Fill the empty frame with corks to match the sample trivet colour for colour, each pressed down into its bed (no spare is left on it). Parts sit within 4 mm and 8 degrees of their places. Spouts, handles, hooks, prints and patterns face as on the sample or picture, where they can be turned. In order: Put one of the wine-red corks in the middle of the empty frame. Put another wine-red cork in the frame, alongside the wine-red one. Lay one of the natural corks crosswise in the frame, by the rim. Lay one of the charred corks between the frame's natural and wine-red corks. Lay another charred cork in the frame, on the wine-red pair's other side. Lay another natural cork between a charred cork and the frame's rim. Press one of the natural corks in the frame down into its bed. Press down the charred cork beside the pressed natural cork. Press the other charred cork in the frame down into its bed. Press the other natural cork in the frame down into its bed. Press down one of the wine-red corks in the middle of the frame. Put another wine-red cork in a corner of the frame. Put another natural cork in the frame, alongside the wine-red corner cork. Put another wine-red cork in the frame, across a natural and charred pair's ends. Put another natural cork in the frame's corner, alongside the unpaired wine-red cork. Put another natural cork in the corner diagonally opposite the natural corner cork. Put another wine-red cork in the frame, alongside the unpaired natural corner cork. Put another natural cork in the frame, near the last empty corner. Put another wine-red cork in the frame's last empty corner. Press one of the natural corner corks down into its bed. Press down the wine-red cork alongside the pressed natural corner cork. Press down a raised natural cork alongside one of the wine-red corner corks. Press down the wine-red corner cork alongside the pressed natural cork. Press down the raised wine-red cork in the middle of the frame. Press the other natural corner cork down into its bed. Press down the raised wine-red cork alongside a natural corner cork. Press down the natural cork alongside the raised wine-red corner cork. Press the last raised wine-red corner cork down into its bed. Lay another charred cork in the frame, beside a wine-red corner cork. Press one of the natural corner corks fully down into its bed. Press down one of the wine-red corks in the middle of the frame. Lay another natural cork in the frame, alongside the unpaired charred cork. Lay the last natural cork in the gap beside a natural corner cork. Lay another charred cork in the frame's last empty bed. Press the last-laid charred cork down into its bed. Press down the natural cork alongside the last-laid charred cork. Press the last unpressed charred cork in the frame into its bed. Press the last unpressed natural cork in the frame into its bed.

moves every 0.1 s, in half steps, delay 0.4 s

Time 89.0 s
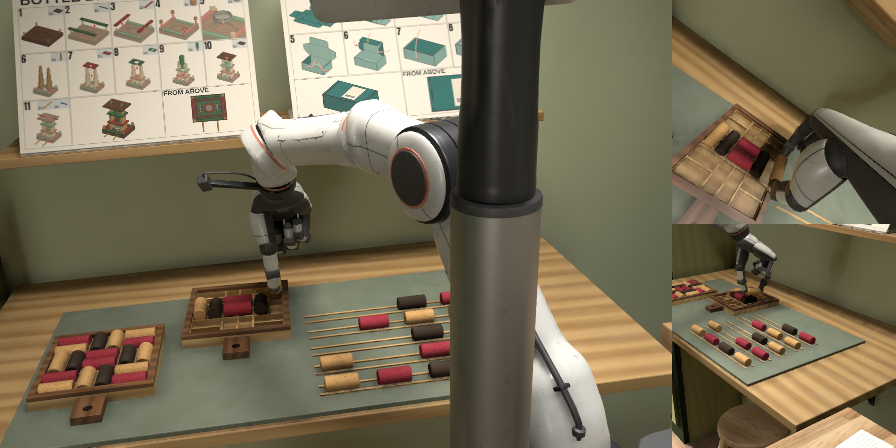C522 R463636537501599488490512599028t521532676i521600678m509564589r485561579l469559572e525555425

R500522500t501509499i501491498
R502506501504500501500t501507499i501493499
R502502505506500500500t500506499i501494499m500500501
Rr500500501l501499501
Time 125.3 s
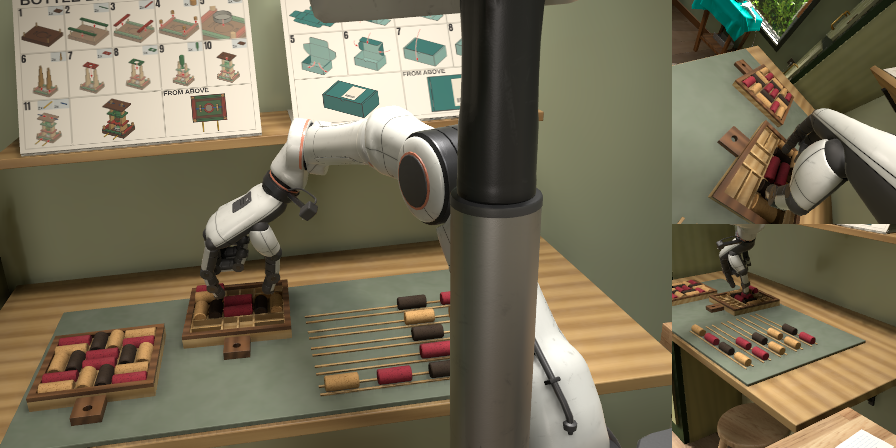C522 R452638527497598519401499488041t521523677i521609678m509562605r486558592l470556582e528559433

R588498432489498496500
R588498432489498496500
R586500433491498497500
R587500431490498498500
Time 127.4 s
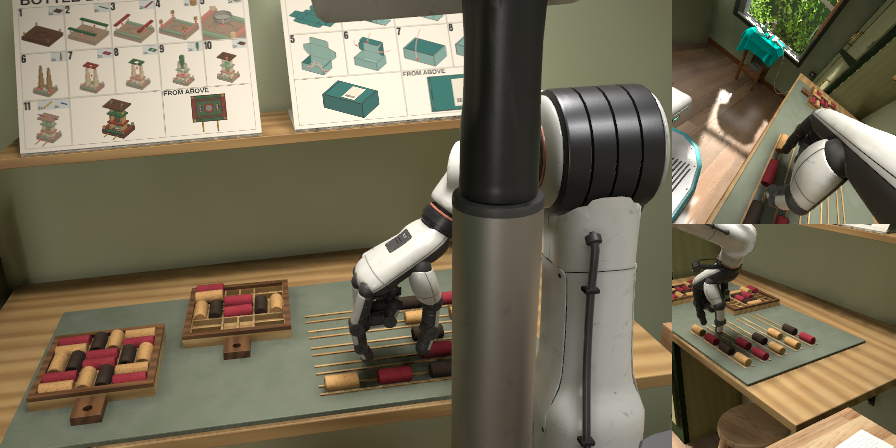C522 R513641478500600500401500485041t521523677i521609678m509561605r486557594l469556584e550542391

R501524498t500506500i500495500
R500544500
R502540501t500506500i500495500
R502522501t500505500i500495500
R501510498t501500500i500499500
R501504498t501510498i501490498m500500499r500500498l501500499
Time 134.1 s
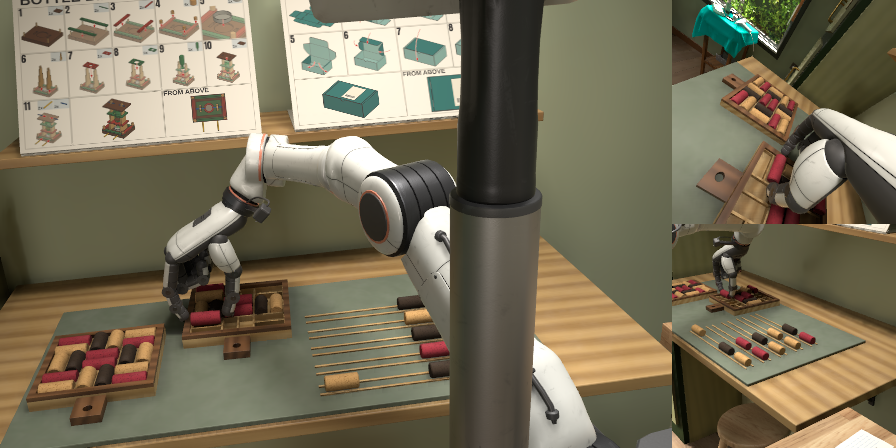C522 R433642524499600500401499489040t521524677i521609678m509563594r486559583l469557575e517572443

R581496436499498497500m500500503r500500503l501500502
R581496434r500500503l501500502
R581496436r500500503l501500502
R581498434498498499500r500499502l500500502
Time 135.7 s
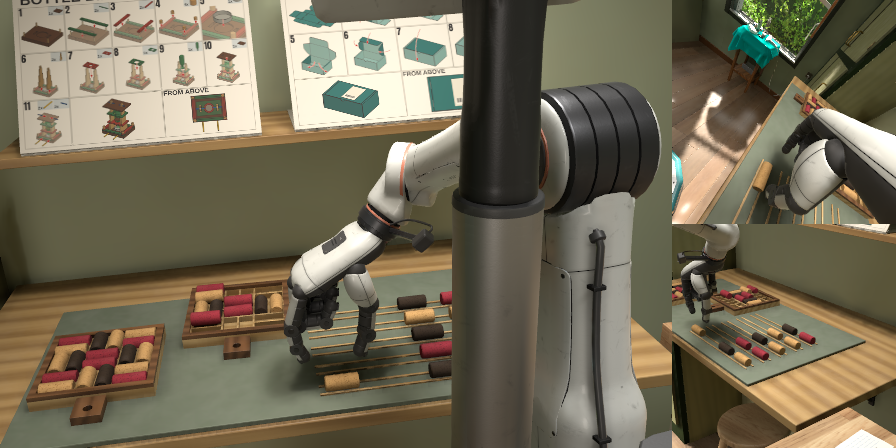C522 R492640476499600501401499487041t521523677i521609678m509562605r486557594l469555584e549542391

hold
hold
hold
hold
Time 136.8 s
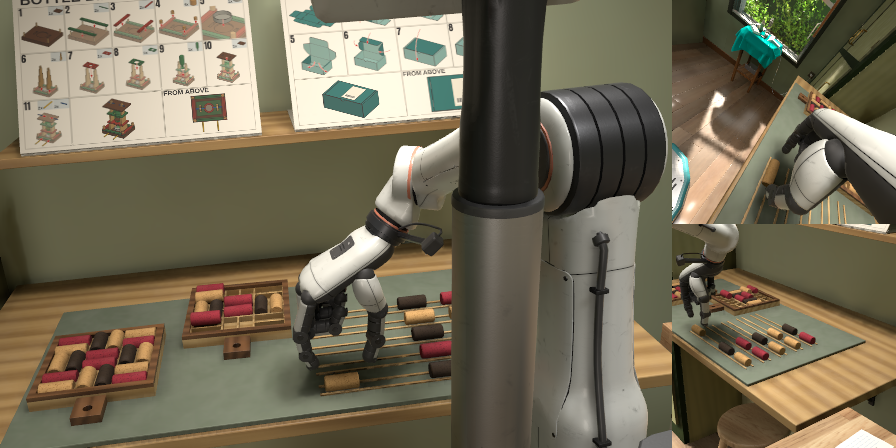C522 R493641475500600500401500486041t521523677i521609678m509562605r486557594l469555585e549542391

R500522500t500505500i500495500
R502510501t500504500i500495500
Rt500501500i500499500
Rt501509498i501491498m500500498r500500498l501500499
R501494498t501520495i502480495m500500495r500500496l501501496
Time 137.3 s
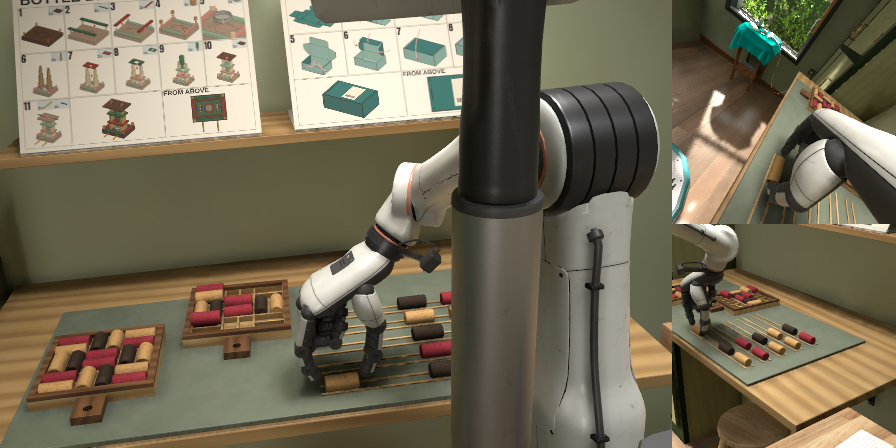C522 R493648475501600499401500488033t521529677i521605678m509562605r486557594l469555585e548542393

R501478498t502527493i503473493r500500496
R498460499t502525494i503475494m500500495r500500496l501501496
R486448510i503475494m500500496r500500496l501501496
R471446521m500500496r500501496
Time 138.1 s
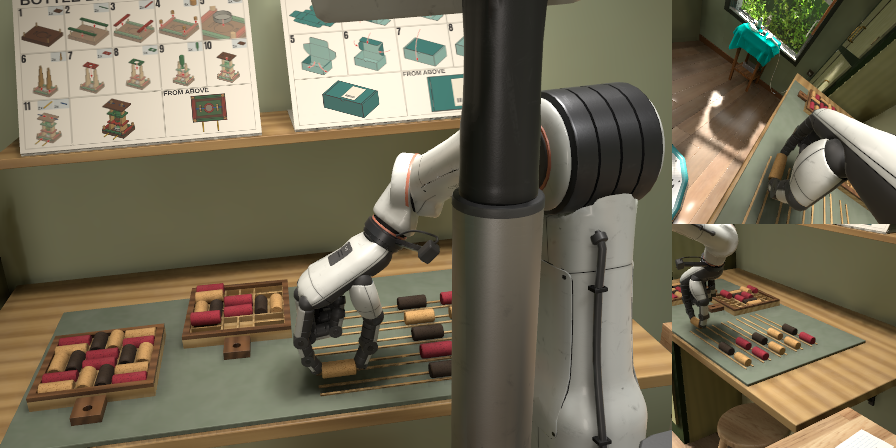C522 R490640477500600500401500488026t522534676i522601677m509562597r486557587l470557578e548542393

R422500557t501514497i502486497m500501497
R420500556t501512497i502487497m500501497r499502498l500501498
R420500556t501510498i502489498m500502498
R422498557t501509498i501491498r499502499
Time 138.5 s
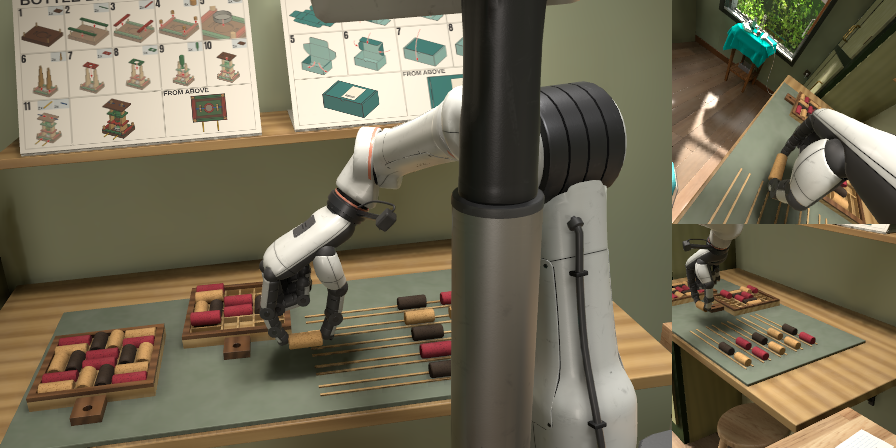C522 R475636488501600499401501488026t521534676i521601678m509562592r486558582l470558575e542544406

R422500557t501514498i501487498
R421500554t501517497i501485497
R428502553t501518496i502483496
R437504545503502503500t501516497i502484497
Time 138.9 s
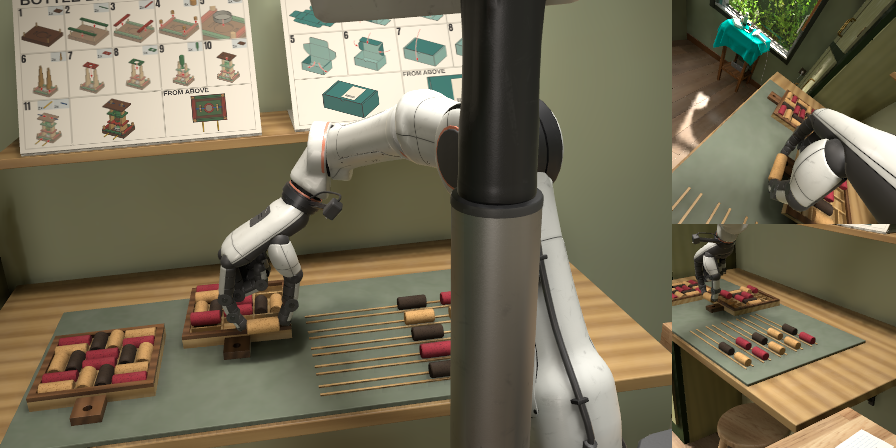C522 R460636499501600499401501489028t521533676i522601678m509564589r486560580l469559572e535549417

R451504535t501513497i502486497
R465502526t501512498i502488498
R484500514t501511498
R496500505i501489498
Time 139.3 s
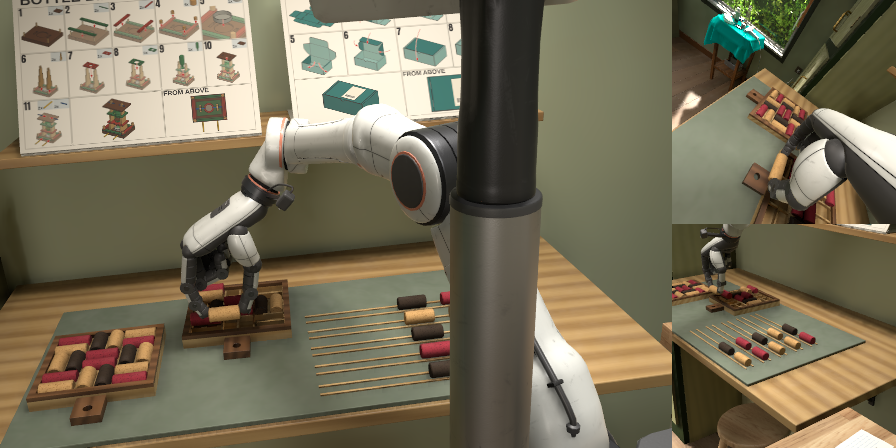C522 R443636511501600499401501489028t521534676i521601678m509564589r485561580l469559572e524559431

Rt500511498i501489498r500501499
hold
hold
hold
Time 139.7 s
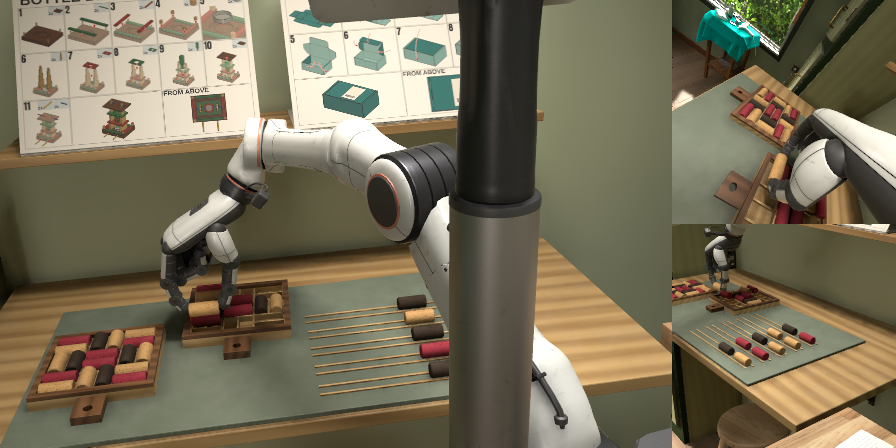C522 R435637517501600499401501489028t521533677i522601678m509564589r485561580l469559572e519565437

hold
R504496499
hold
hold
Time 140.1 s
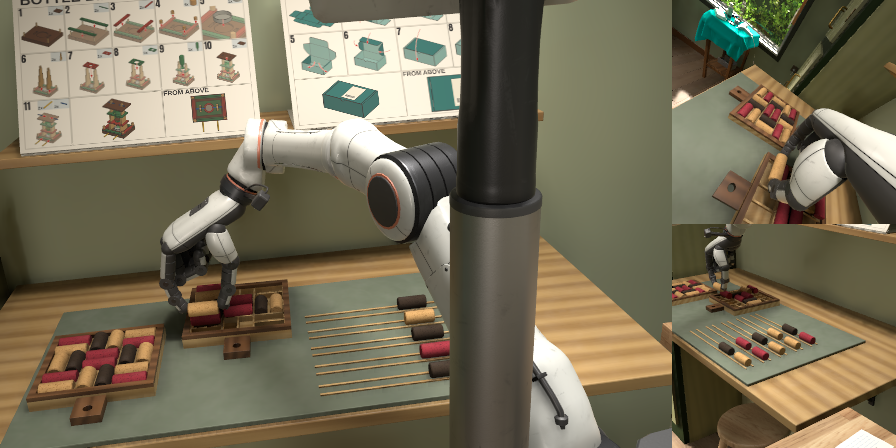C522 R434637517500600500401500490028t521533677i521601678m509564589r486561579l469559572e519565437

hold
R503524499500502500500
R503546499500504500500
R501540498
R496516499
R496504499
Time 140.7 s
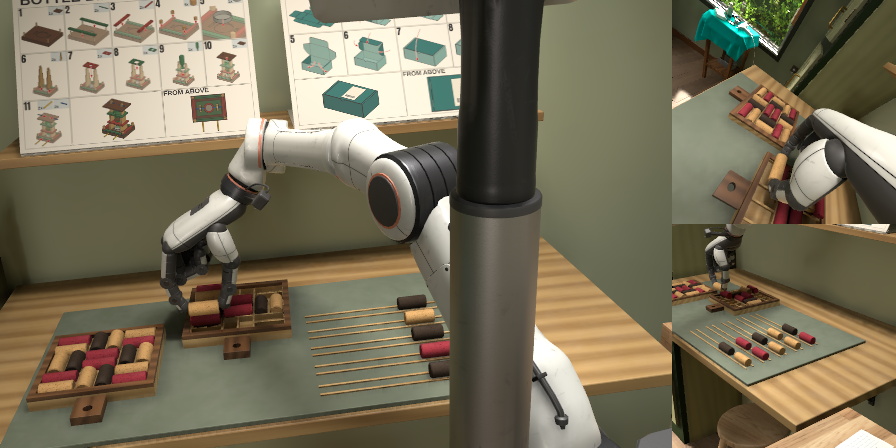C522 R435637518500600500401500490028t521533677i521601678m509564589r486561579l469559572e519565437

R501504498
R503502497
hold
R503500499
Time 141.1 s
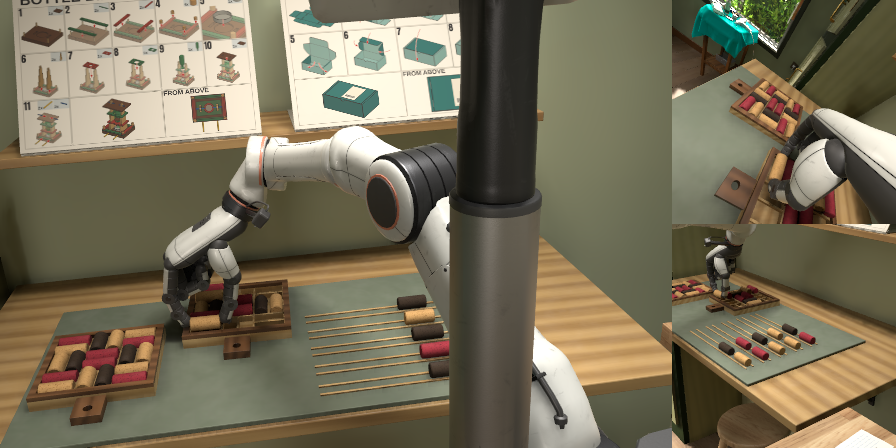C522 R434645518500600500400500491028t521533677i521601678m509564589r486561579l469559572e519566438

hold
hold
Rt501508499i501492499
R503502499t500503500i500497500
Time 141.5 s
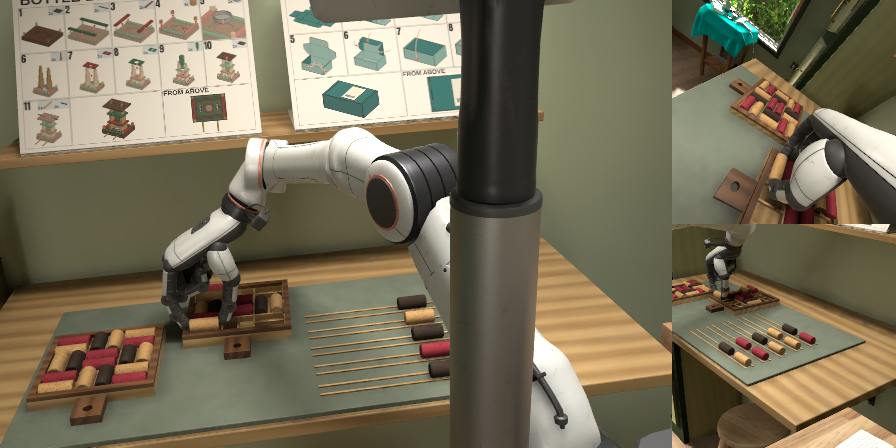C522 R434645517500600500400500491028t521533677i521601678m509564589r486561579l469559572e519566438

Rt500499500i500501500
Rt500499500i500502500
Rt500499500i500502500
R503498497t500498500i500503500
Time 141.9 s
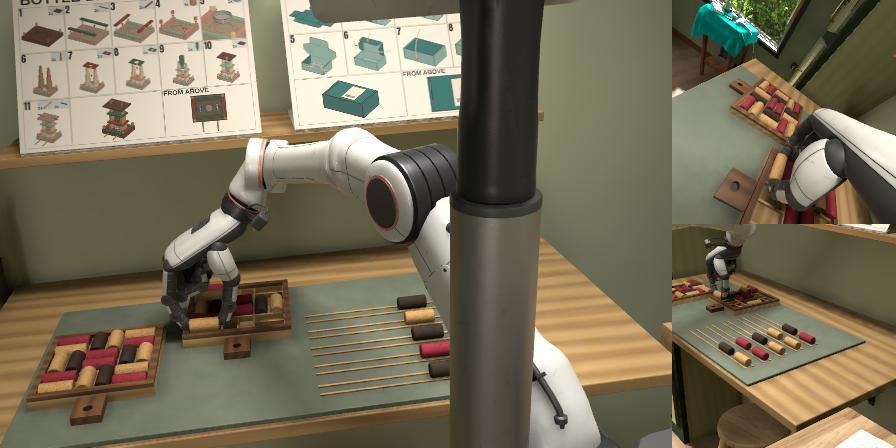C522 R434645518500600500400500491028t521533677i521601678m509564589r486561579l469559572e519566438

R503476497t500494499i500507500m500499503r500499502l500499502
R510452497500498500500t500493499i500509500m500499508
R538454501502498501500t500495500i500504500m500499508r500497508l501497507
R571476502504498499500m500500509r500498505l501498504
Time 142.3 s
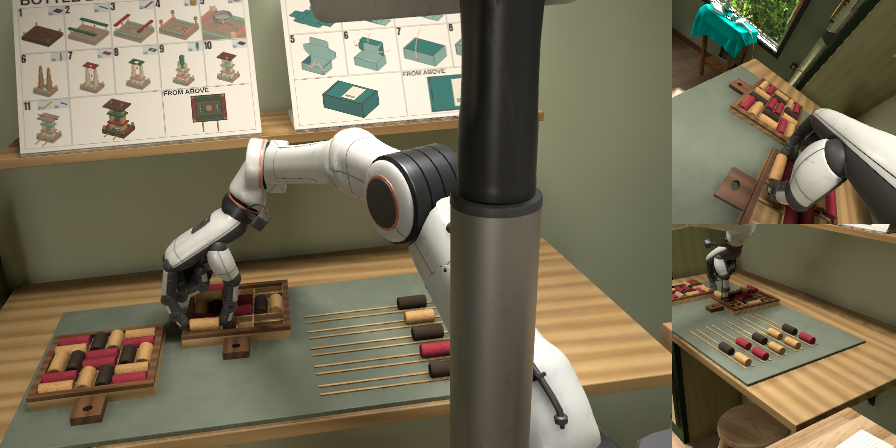C522 R434645518500600500400500491031t521531677i521602678m509564589r486561579l469559572e519566438

R594492504m500499508r500498509l501498508
R605496504502498501500m500499507r500499507
R611498504502498501500r500499506l501499505
R611498504503498499500m500500502
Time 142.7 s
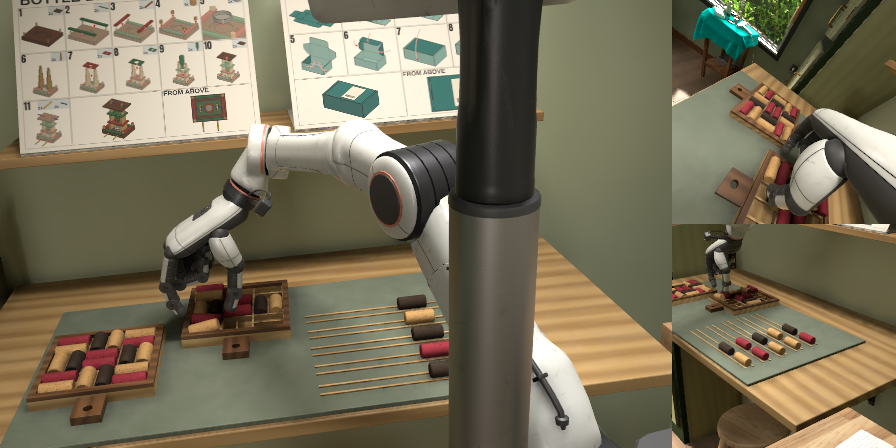C522 R437638518500600501400500490041t521524676i521610678m509563596r486559583l469558575e521564436

R611498504503498499500r500500501l501500502
R611500504503498499500m500500501r500500501
R611500504503498497500
R609498503503498497500
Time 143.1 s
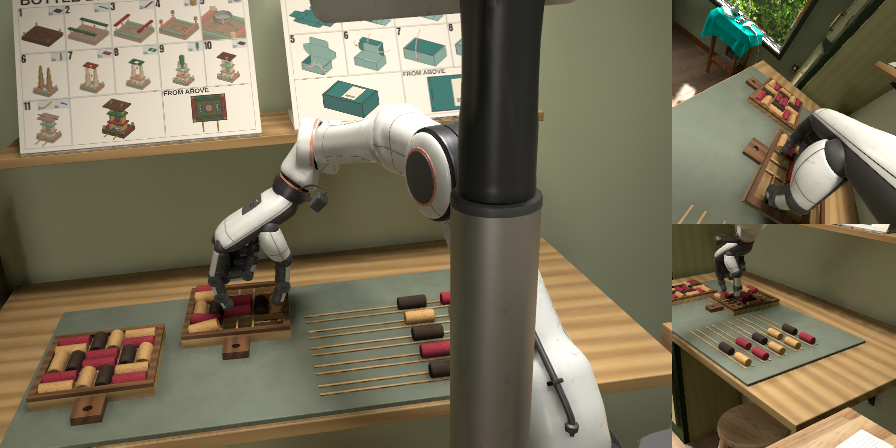C522 R458638519498600503401499489041t521524677i521609678m509562604r486557592l469555583e531557431

R609498503
R611500504503498499500
R611502504503498499500
R609502503503498499500
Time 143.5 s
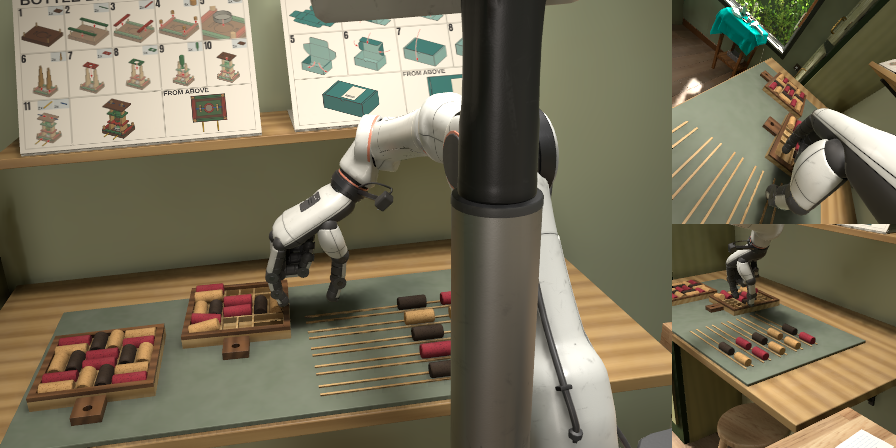C522 R485638520498600507401499488041t521524677i521609678m509562605r486557594l470555585e542552425

R600508504
R588512504501500496500
R570512502501500496500
R551508501
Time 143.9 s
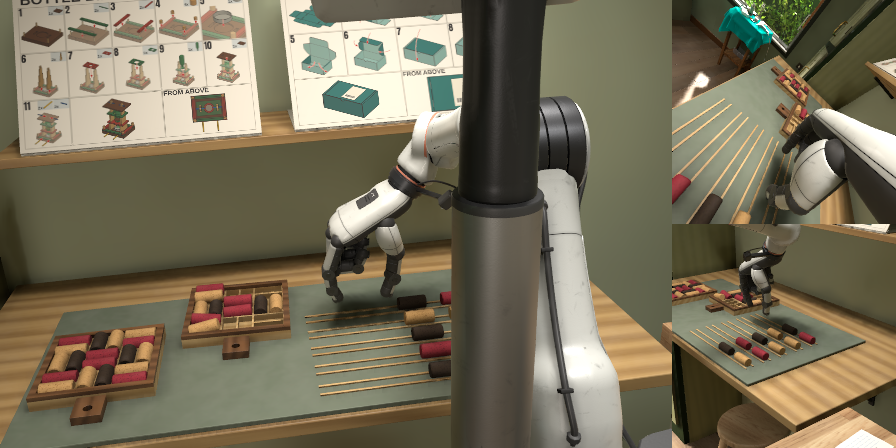C522 R509638521497599510401499486041t521524677i521609678m509562605r486557594l470555585e549550424

R528506499501498498500
hold
hold
hold
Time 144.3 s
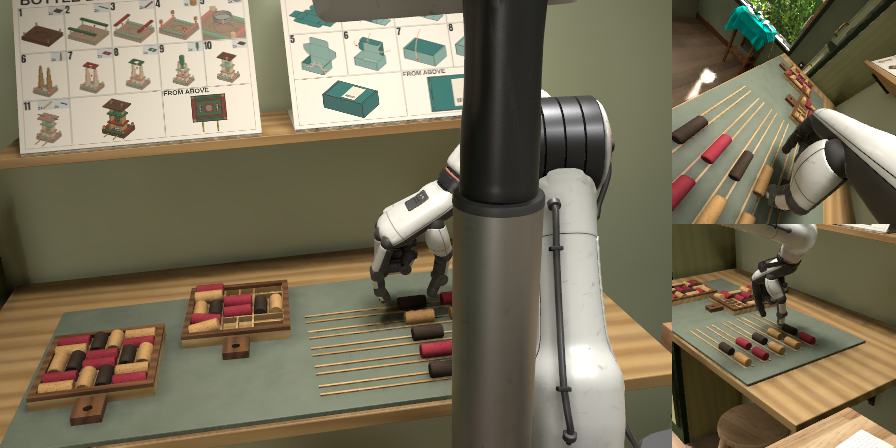C522 R525640522497599512401499486041t521524677i521609678m509562605r486557594l470555585e552551424

hold
hold
hold
R499498497
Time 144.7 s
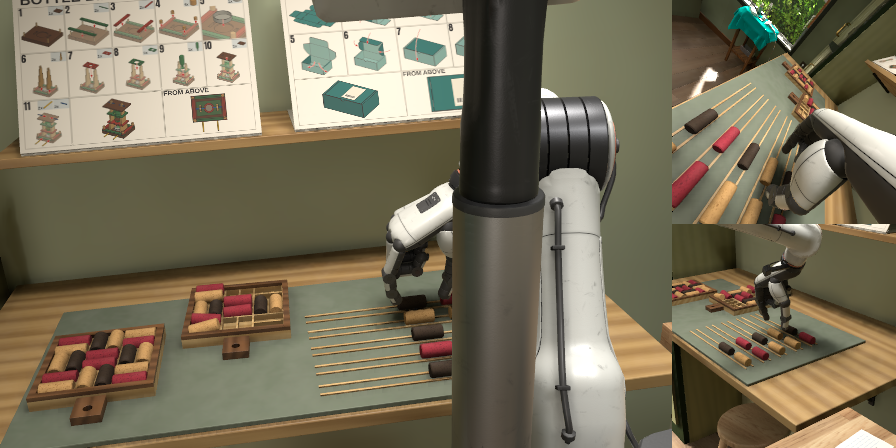C522 R528641522498599512401500485041t521524677i521609678m509562605r486557594l470555585e553551425

hold
R499498497
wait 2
R501522498500504500500t500504500i500498500
R498542499t500506500i500492500
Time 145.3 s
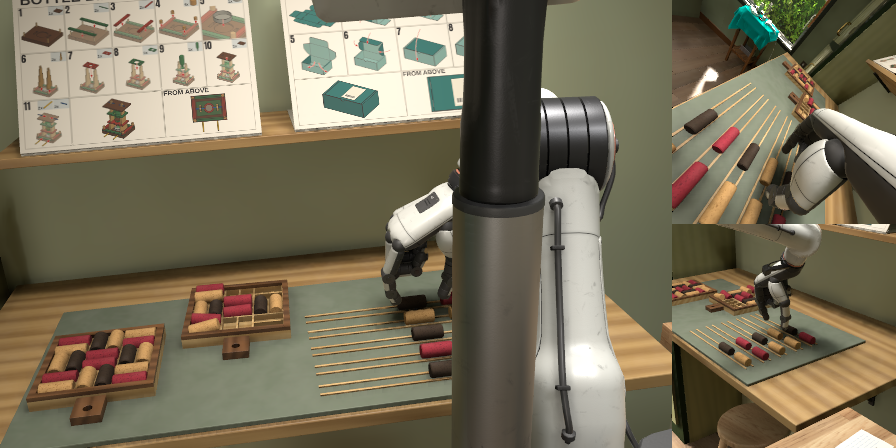C522 R528641522498599512401500485041t521524677i521609678m509562605r486557594l470555585e553551425

R498540499500502500500t500506500i500495500
R501522498t500505500i500495500
R501510496t500505500i500496500
Rt501509499i501491499m500500499r500500498l500500499
Rt502522495i502478495m500500496r500500496l500500496
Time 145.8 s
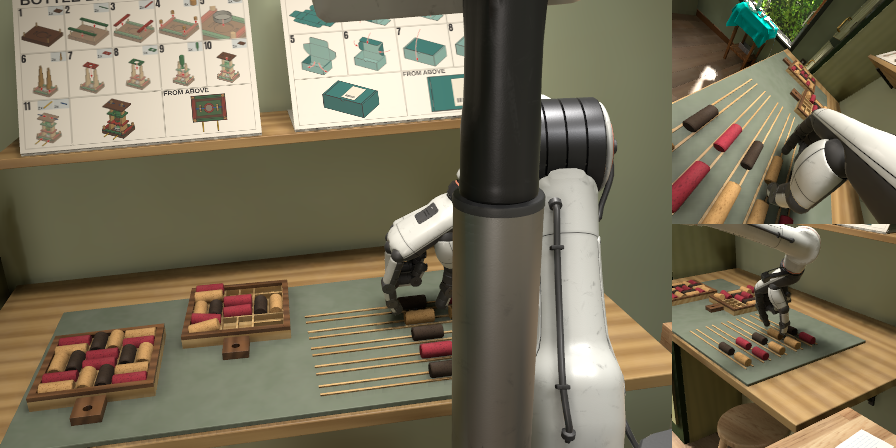C522 R528647522499599511401500487034t521528677i521605678m509562605r486557594l470555585e553551426

R501494498t503533490i504467490m500500495r500500496l501500496
R501478498t502528492i503472492m500500495r500500496l501501496
R498458499t502525493i504474493m500500495r500500496l501501496
R483446507504502501500t501522495i503476495m500500496r500500496
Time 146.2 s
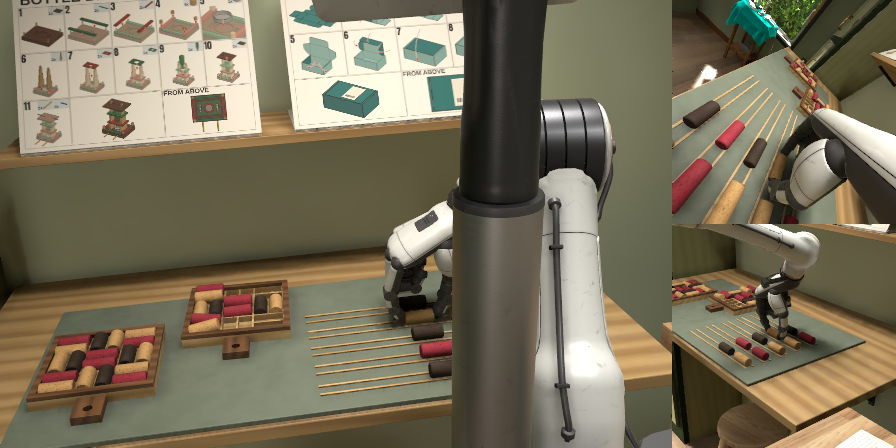C522 R528649522499599512401500487028t521532677i522601678m509562605r486557593l470555584e553552426

R461446514506502500500t501520496i503479496m500500496r500501496l501501497
R435458526506500500500t501518496i502480496m500500496r500501496l500501497
R415474535506500500500t501516497i502483497m500500496r500501496l500501497
R405490538508500501500t501512498i501487498m500500496r499501496l500501497
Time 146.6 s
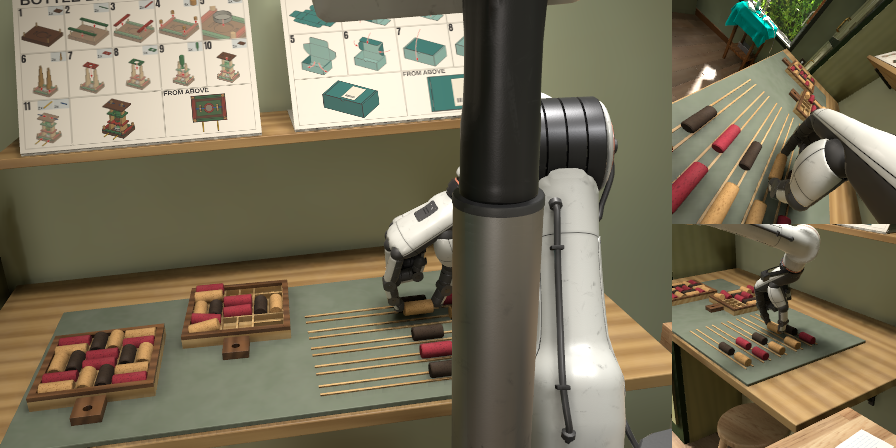C522 R526642523498599513401500488026t521534676i522601678m509562597r486557587l470556578e553551424

R404496537509500503500t501509498i501490498m500501496l500501497
R405500538509502503500t501507499i501493498r499502498l500501498
R405500538509502503500t501505499i501495499m500502499r500502499
R403498539509500503500t500505499m500501501r500502500l501500501
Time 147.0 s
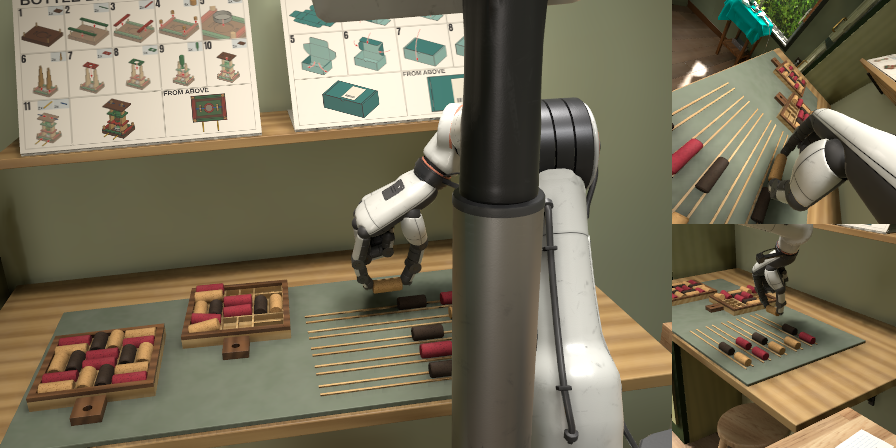C522 R509636531499598517401501488027t521533676i521601678m509562592r486558582l470558574e548552427

R405498540512500502500t500509499i501491499m500500502r500501501
R403500539512502502500t500514497i501486497
R405500538509502503500t501515497i502485497m500500499r500501499
R412502536509500503500l500501499
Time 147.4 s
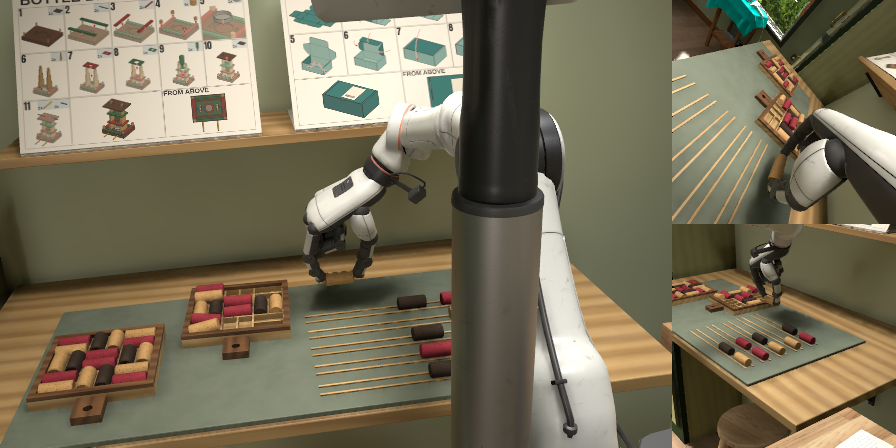C522 R491636538498598521401500489029t521532676i522601678m509564590r486560580l469559573e543555432

R424504534509500503500t501513498i501487498
R440504525509500503500t501512498i501488498m500500499
R460504517r499500499
R480500510t501510498i501490498
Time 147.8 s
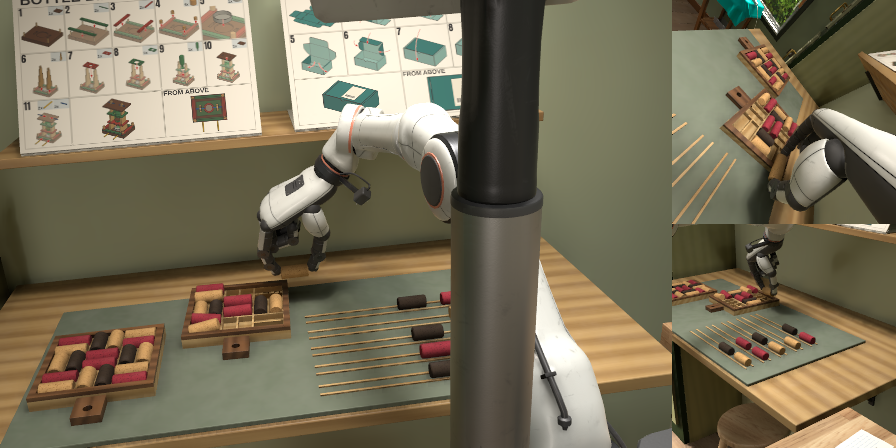C522 R468636549498596527401501490028t521533676i522600678m509564590r486561581l469559573e532564441

R495500502t501508499i501492499
Rt501507499i501493499
Rt501506499m500500501r500500501l501499501
Rt500505499i500494499m500500502
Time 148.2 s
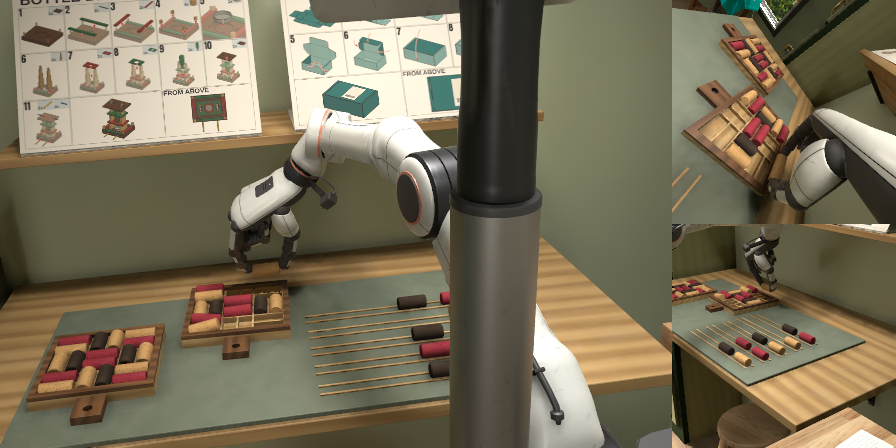C522 R457637553498595531401501490028t521533676i521601678m509564589r485561580l469560573e528569445

Rm500499503r500499502l501499502
Rm500499503r500499502l501499502
Rt500506499i501494499
R503498499t500507499i501493499
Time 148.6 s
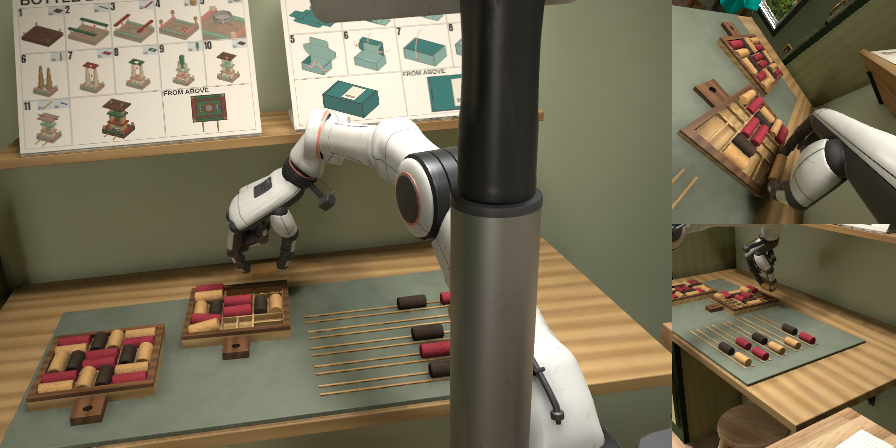C522 R457637553497595531401500490029t521532677i522601678m509564590r485561580l469559573e528568445

R504498499
Rm500500499r500501499l500500499
hold
Rm500501499
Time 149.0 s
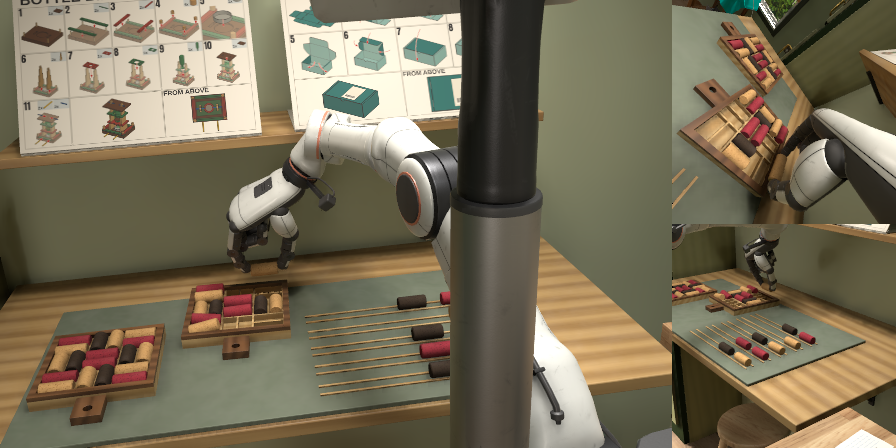C522 R457637553497595531401500490028t521532677i521601678m509563593r486559583l469558575e528568445

Rl501501500
R501510496499502502500
R504536495
R506544496501502503500
R507526498
R507506498
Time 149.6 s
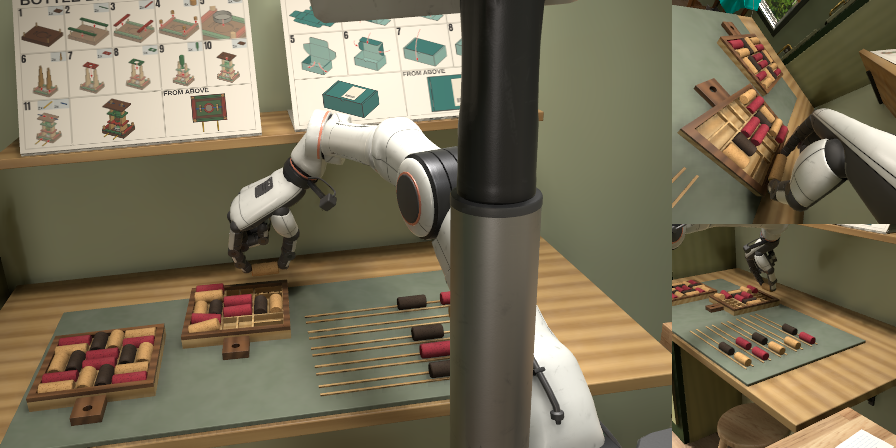C522 R458637554497595531401500490029t521532677i521601678m509563592r486560582l469558574e528568445

R507504498
hold
R503502499
hold
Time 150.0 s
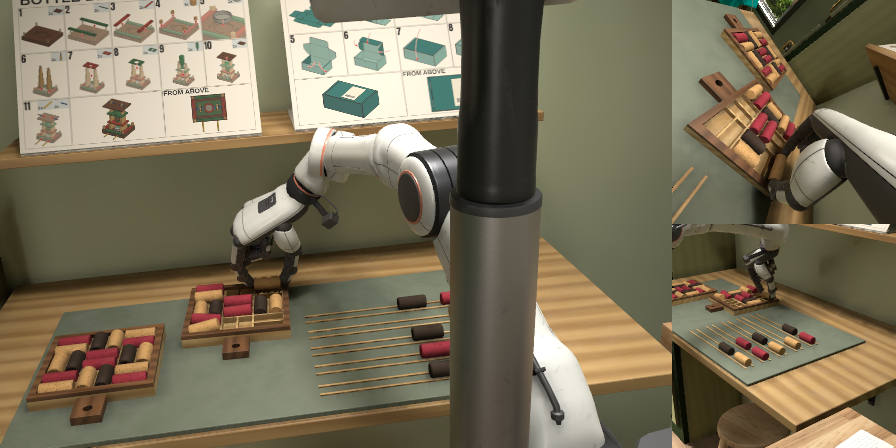C522 R458644553496595532400499491029t521532677i521601678m509564592r486560582l469559574e528567444

Rt500506499l501499500
Rt500505499m500499501l501499501
Rt500503500i500497500
Rt501500500i500499500m500501500l500501500
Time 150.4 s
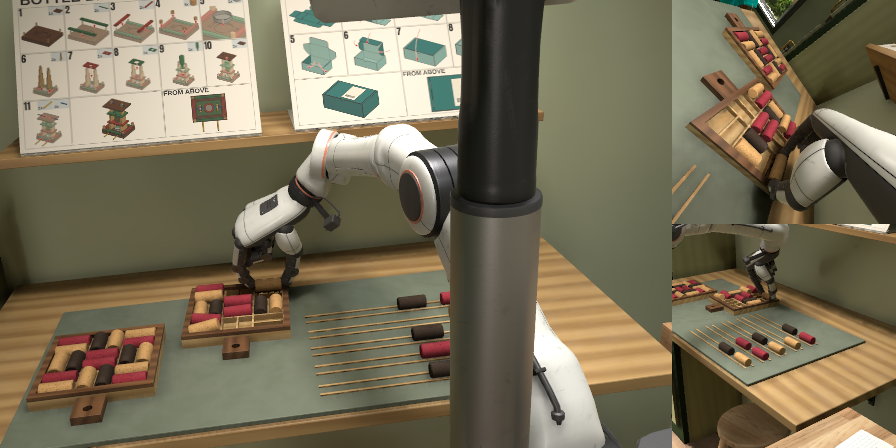C522 R459645553496595532400499491028t521532677i521601678m509564592r486560582l469559574e529567444

R503500499t500499500i500501500m500501499
R503500499t500498500i500501500
Rt499497500i500502500
Rt500497500i500502500
R501484498t500491500i500507499m500499505r500498504l500499502
R500458500t501493500i501505499m500499508r500498506l499500504
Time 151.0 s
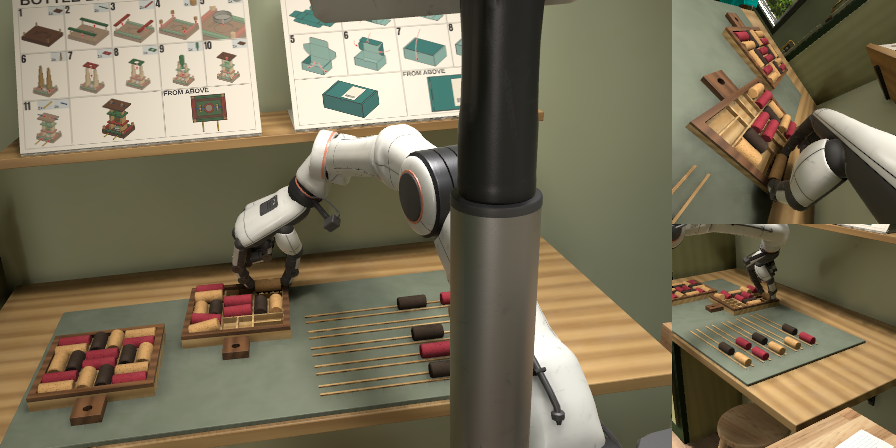C522 R459645553496595532400499491030t521532677i521603679m509564592r486560582l469559574e529568444

R514450490498500499500t501496500m500500509r500500505l501498507
R541466470494498498500m500499508r500501505l501499504
R565486451492498499500r500500503l501499503
R579492441490500498500m500499503r500500503l500500502
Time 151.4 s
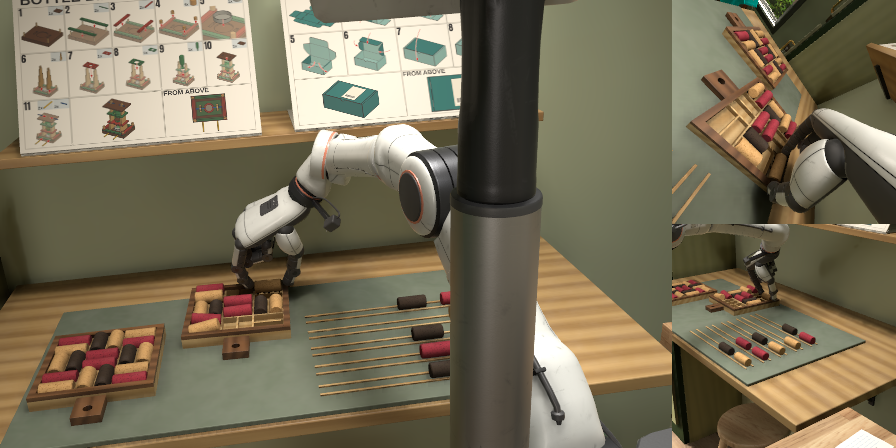C522 R459645553496595532400499491036t521528677i521606678m509563593r486560583l469559575e529567444

R583496434488500498500m500500502r500499502l500500502
R587498431488498498500r500499502
R586498433488498498500l501499501
R586498433486498497500r500499502l501499501
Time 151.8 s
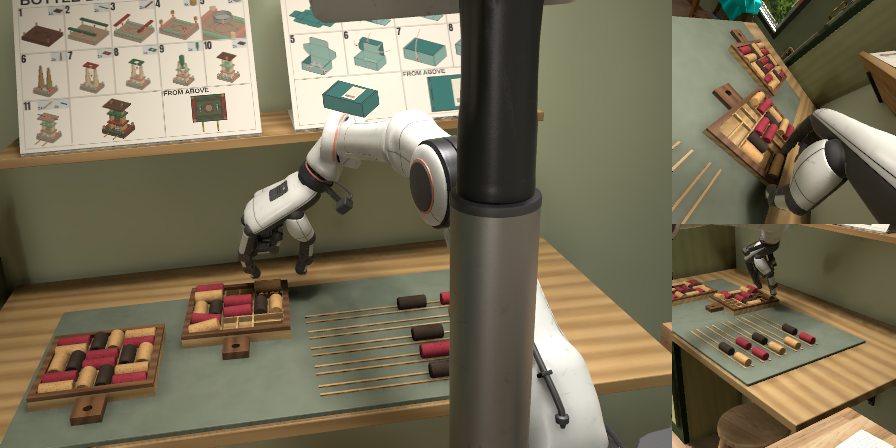C522 R468638546496596528400499490041t522523677i522609678m509562604r486559590l469557581e535559437

R586500433486498497500
R586500433486498497500l501499501
R587498431487498495500
R588498432487500495500l500500501
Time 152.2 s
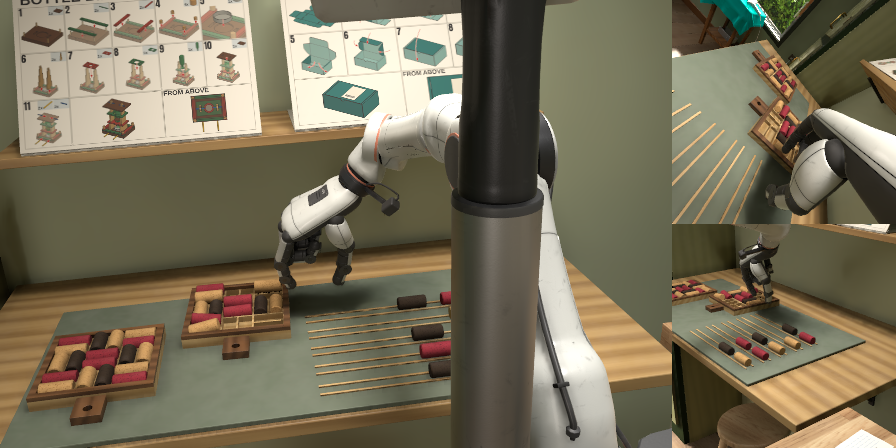C522 R484637533497597522401499490041t522523677i522609678m509562606r486558592l469557583e541553428

R586500433486500497500
R586502433486498497500
R581506436486498497500
R574510442487498495500
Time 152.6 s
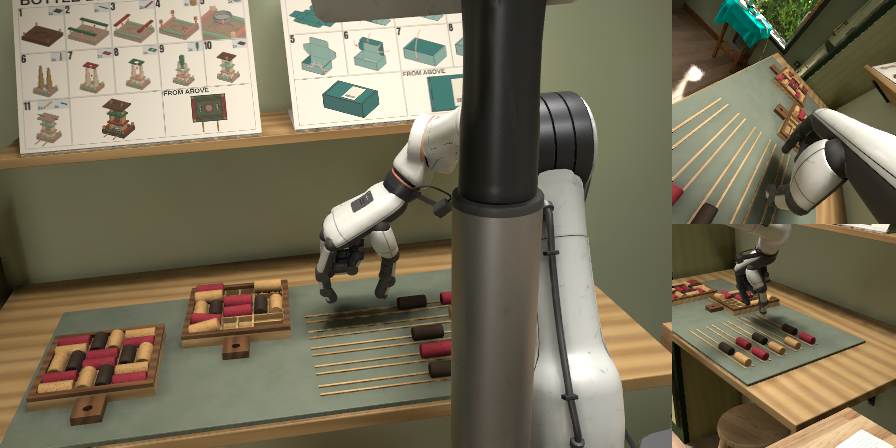C522 R505637516498599514401499488041t522523677i522609678m509562606r486557594l470555584e548547415

R562512452489498496500
R547512464491498497500
R530510477492500497500
R512504490
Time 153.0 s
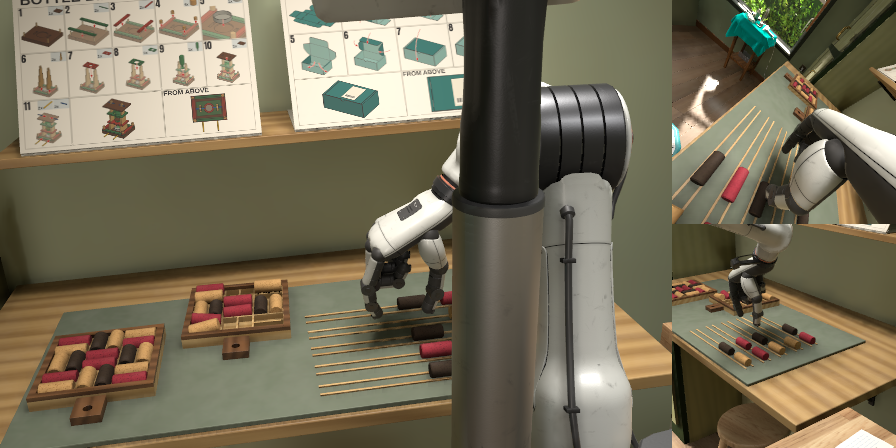C522 R521638503498600507401499488041t522523677i522609678m509562606r486557594l470556585e551545409

hold
hold
hold
hold
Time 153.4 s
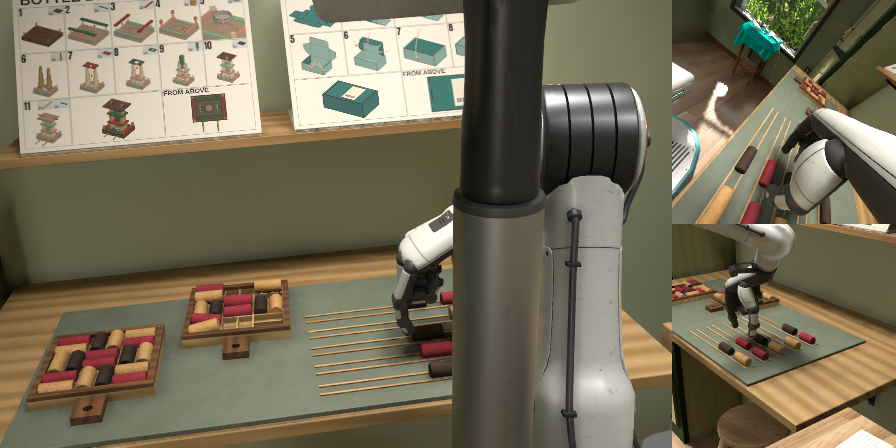C522 R532641495499600502401499487041t522523677i522609678m509562606r486557594l470556585e553544406

hold
hold
R500500500
hold
